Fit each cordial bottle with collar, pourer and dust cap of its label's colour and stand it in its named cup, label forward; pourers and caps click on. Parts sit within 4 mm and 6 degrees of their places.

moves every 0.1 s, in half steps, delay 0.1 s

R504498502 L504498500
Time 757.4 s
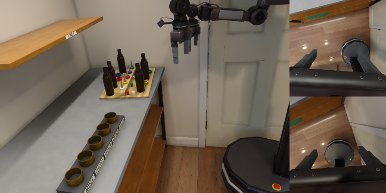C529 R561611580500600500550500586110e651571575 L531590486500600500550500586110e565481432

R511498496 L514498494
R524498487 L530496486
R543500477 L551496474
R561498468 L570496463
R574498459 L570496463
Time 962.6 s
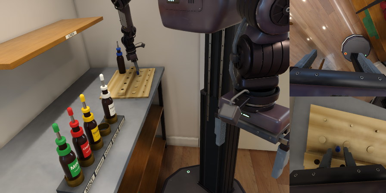C529 R471648609517598503515500401031e468524552 L541589332500600500439500579110e610494336

R503528499
R502522501
R502512501
hold
R502498501
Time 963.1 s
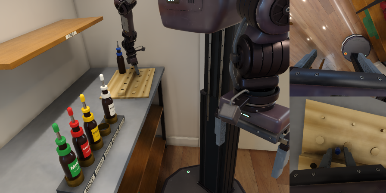C529 R471654609517598502515500401031e472531551 L541589332500600500439500579110e610494336

R503500499500500500470
hold
hold
R502498501
hold
hold
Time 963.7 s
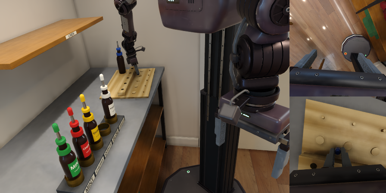C529 R470654609517598503515500401016e472532551 L541589332500600500439500579110e610494336

hold
hold
R502476501
R502446501499498502500
R499414502499494502500
R499394502500490500500
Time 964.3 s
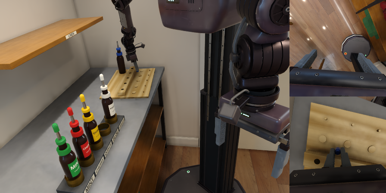C529 R470646609517599503516500401015e469525552 L541589332500600500439500579110e610494336

R496378504500480500500
R492374507498470499500
R486376511498452499500
R481378515500436500500
R475394519500422500500
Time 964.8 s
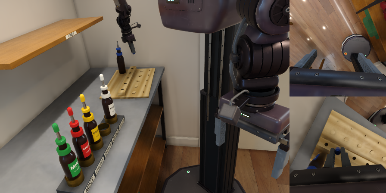C529 R467613611515599508547500411015e457497548 L541589332500600500439500579110e609494336

R470414521498414499500
R467434521498410499500
R469448522500410500500
R469462522500410500500
R467472521500408500500
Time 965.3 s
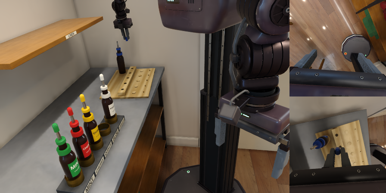C529 R458593617505598517597500474015e452485541 L541589332500600500439500579110e610494336

R468480520499408502500
R468486520499410502500
R469492518500410500500
R468496515502410501500
R470500516502412501500
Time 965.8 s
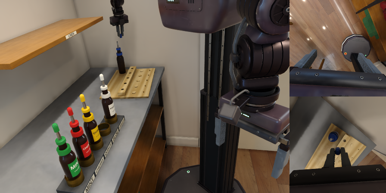C529 R448589622490599514582500557015e453491544 L541589332500600500439500579110e610495336

R472504515499418502500
R481512511499438502500
R490516506500460500500
R496508503502480501500
hold
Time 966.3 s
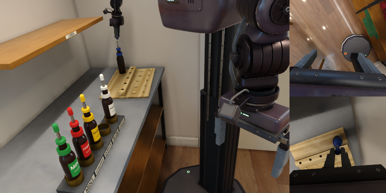C529 R442592625484599506536500593015e460502551 L541589333500600500439500579110e610494336

R501498498
hold
hold
R500504500
R496510498
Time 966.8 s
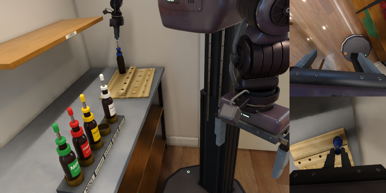C529 R442593625484598506536500593015e460502551 L541589332500600500439500579110e610494336

R496520498
R500526500
R503526499
R504522500
R504518500
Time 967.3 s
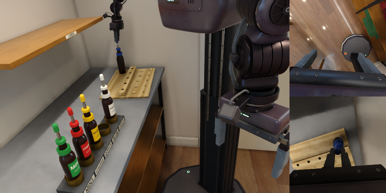C529 R441599625483598506536500593015e461504552 L541589332500600500439500579110e610494336

R504518500
R503522499
hold
R502514501
R502504501
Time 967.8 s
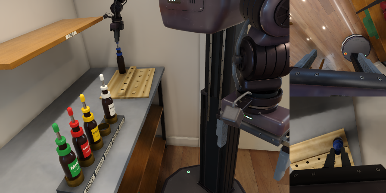C529 R441599624483598508536499593015e461505552 L542589332500600500439500579110e609494336

R502496501
R502488501
R504486500
R505490498500500500500
hold
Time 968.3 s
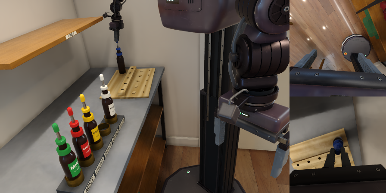C529 R441598625484598506536500593015e461504551 L541589333500600500439500579110e610494336

hold
R502504501
R502510501500500500537
hold
hold
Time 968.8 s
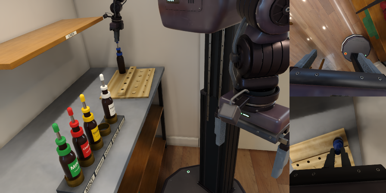C529 R441599625484598506536500593015e461505552 L541589332500600500439500579110e610494336

hold
hold
hold
hold
hold
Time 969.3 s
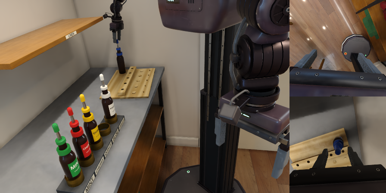C529 R441599625484598506536500593052e461505552 L541589332500600500439500579110e610494336

R503502499
R503518499
R503538499
R502560501
R501570503
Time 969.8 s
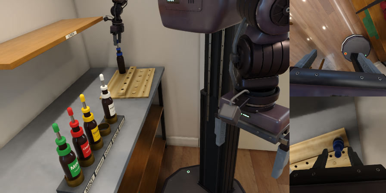C529 R441605625484598506536500593052e463507553 L541589332500600500439500579110e610494336

R502558501
R502540501
R500528500
R503524499
R505524498
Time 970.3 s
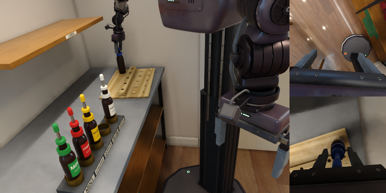C529 R440617625484598507536500593052e470518555 L541589332500600500439500579110e610494336

R504526500
R502522501
R502512501
R502488501
R502460501
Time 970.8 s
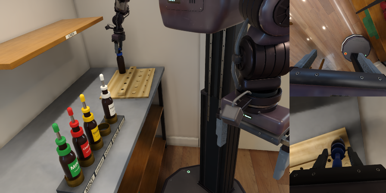C529 R441617625484598506536500593052e471519555 L541589332500600500439500579110e609494336

R502432501
R506420496
R507432495
R505452498
R504478500
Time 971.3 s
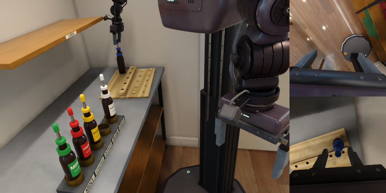C529 R441601625484598507536500593052e462506552 L541589332500600500439500579110e610495336

hold
hold
R502500501500500500460
R503498499500500500460
R503496499500500500460
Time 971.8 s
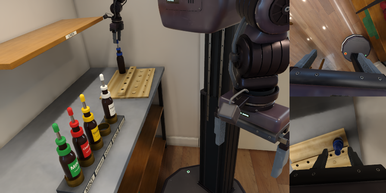C529 R441600625484598506536500593052e462505552 L541589333500600500439500579110e610494336

R504498500
hold
R504500500499500502460
R503498499499500502471
hold
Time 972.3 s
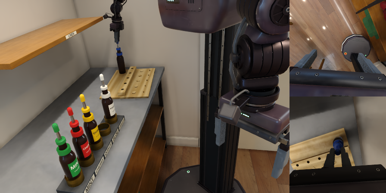C529 R441600625483598506536500593016e462505552 L541589332500600500439500579110e610494336

hold
hold
R503496499
R503490499
R503486499
R503488499
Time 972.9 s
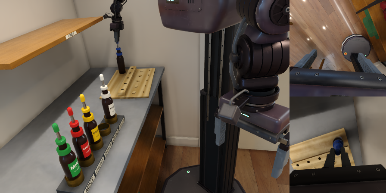C529 R441599625483598506536501593015e462505552 L541589332500600500439500579110e610494336

hold
R504494500
hold
hold
hold
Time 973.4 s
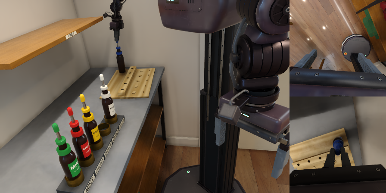C529 R441598625483598506536501593015e461505552 L541589332500600500439500579110e610494336

hold
hold
R503504499502500501500
R503512499501500503535
R503508499
hold
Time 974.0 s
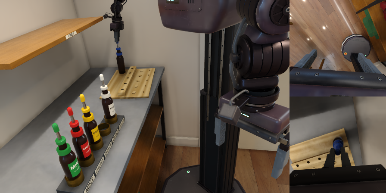C529 R441599625482598506536500593015e462505552 L541589332500600500439500579110e610494336

R504500500
hold
hold
hold
hold
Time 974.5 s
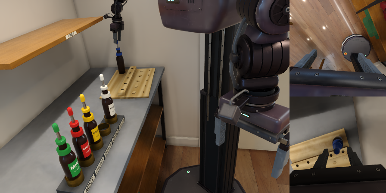C529 R441600625483598506536500593050e462505552 L541589332500600500439500579110e610494336

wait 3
R503498499
R504498497
hold
R503496499
hold
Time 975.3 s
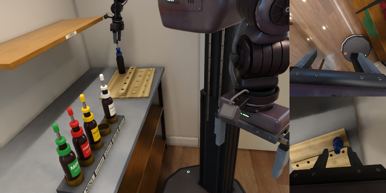C529 R441600625482598506536501593050e461505552 L541589332500600500439500579110e610494336

hold
R503512499499514497500
R502526501498528495500
R500544500498534495500
R500558500497532496500
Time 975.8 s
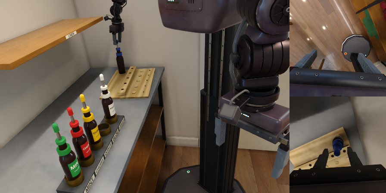C529 R441604625486599508548500588050e462505552 L541589332500600500439500579110e610494336

R502550501497520496500
R504534502
R502516501502502501500
hold
hold
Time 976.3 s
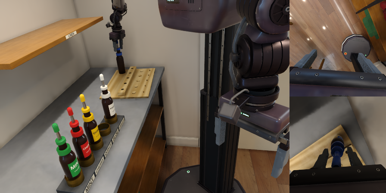C529 R441614625489599508559500580050e465512553 L541589333500600500439500579110e610495336

R504496497500500500460
R503498499500500500460
R502498501500500500460
R504500500500500500460
R504498500500500500470
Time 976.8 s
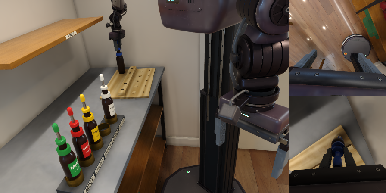C529 R440614625489599508559500580030e465512553 L541589332500600500439500579110e610494336

hold
hold
hold
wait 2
R505480498
R509462496
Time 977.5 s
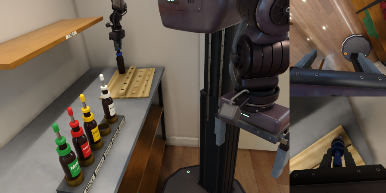C529 R441614625489599508560500580029e465511553 L541589332500600500439500579110e610494336

R520448483499504502500
R536442464500510500500
R538446441500516500500
R534458419500518500500
R527470402498520499500
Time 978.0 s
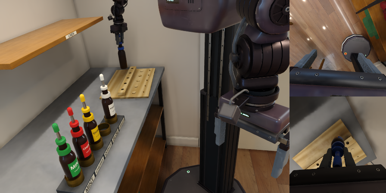C529 R447601615489599510566500575029e455494546 L541589332500600500439500579110e610494336

R513474388498522499500
R502480385498524499500
R491484384498524499500
R485486383498524499500
R481488386498524499500
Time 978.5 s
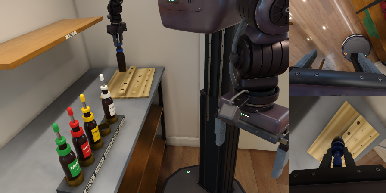C529 R447595585492599512581500559029e446473528 L541589332500600500439500579110e610494336

R479490386500524500500
R474492386500524500500
R471492387497524501500
R471494387497524501500e521454462
R471496387500524500500e540450496
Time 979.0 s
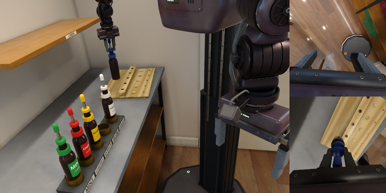C529 R440593553495599513592500539029e445459510 L541589332500600500439500579110e610495336

R469496388500524500500e549458531
R468496390500524500500e544480555
R470498391498524499500e530506569
R471500389497522501500e514532574
R471498389499522502500e492550556
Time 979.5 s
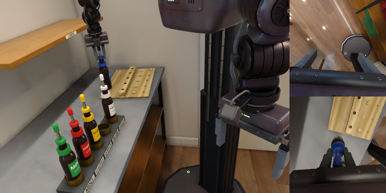C529 R431593522498599513599500517029e456452518 L541589332500600500439500579110e610495336

R472498390500524500500e468550520
R476498387500524500500e453546483
R479498385500524500500e447540462
R483498382499524502500e448532443
R490498381499524502500
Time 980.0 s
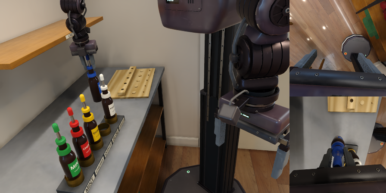C529 R423593491501599514600500494029e448463522 L541589332500600500439500579110e610495336

R499498381497524501500
R510500382497524501500e463530430
R522500384498524499500e469530428
R540502397498522499500e478522424
R555502413497520501500e482524442
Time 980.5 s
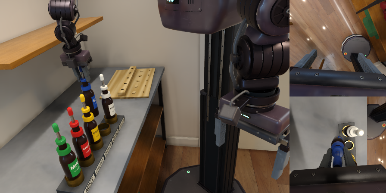C529 R426594459504599514596500471029e437470502 L541589332500600500439500579110e610495336

R555504438497516501500e485530463
R544506466498512499500e490522475
R527506487e496510482
R510500498500502500500e498506490
R503498504e498504495
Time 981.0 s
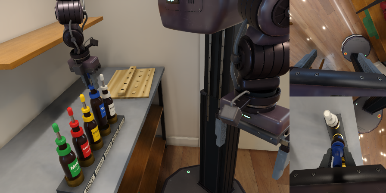C529 R437596446505599512592500461029e434475493 L541589332500600500439500579110e610495336

Re500502496
hold
hold
hold
R501500503
R500508504500502500500
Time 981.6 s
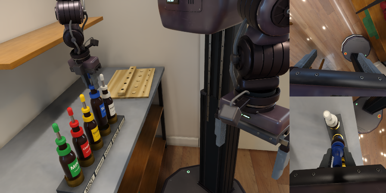C529 R437596446505599513592500461029e434476492 L541589332500600500439500579110e610496336

R500518504
R500518504
R501516503500502500500
R501518503500508500500
R501522503499514502500
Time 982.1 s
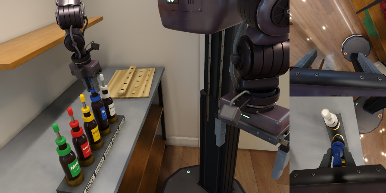C529 R436600447506599513591500460029e433478491 L541589332500600500439500579110e610496336

R501528503499522502500
R499530502500528500500e496514482
R499526502498524499500e500502473
R501520503498518499500e502496474
R501510503500510500500e502498483
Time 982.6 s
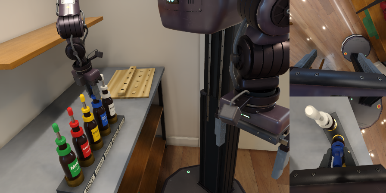C529 R436608447508599511582500442029e432481487 L541589332500600500439500579110e610495336

Re501502489
hold
hold
R501500503500500500519
hold
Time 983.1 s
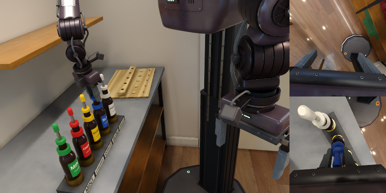C529 R436609447509599511579500439029e432481486 L541589332500600500439500579110e610495336

hold
hold
hold
hold
hold
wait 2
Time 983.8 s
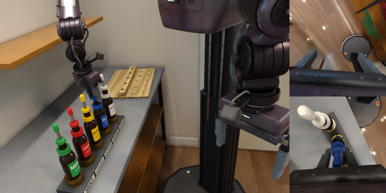C529 R436609447509599511579500439045e432481486 L541589332500600500439500579110e610495336

hold
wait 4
R499500506
hold
hold
hold
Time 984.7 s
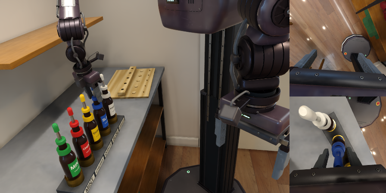C529 R436609447509599511579500439048e432481486 L541589332500600500439500579110e610495336

R501478503
R504454502e504482527
R512426499e508474542
R525408499500500500540e515460541
R548408493500500500540
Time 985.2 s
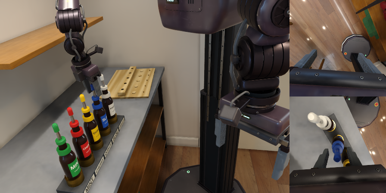C529 R437600447509599511579500439048e433477492 L541589332500600500439500579110e610495336

R572420487500500500540
R589446479500500500540
R594474478500500500540
R575496484501500498532
R547508490e491518473
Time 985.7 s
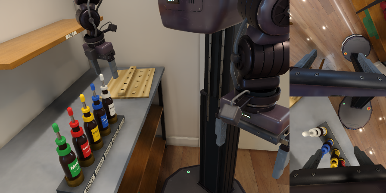C529 R457582442508599510579500439092e437467492 L541589332500600500439500579110e610495336

R523508498e490520488
Re497506496
hold
hold
hold
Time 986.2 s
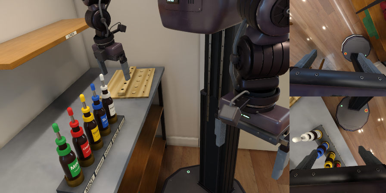C529 R463584441509599511579500439110e436469489 L541589332500600500439500579110e610495336

hold
hold
hold
hold
hold
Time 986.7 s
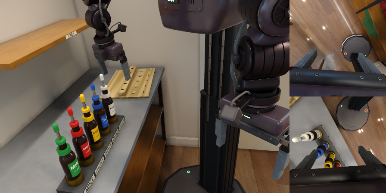C529 R463584440509599511579500439110e436469489 L541589332500600500439500579110e610495336

hold
hold
hold
hold
hold
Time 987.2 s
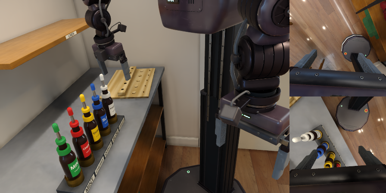C529 R463584441509599511579500439110e436469489 L541589332500600500439500579110e610495336

done
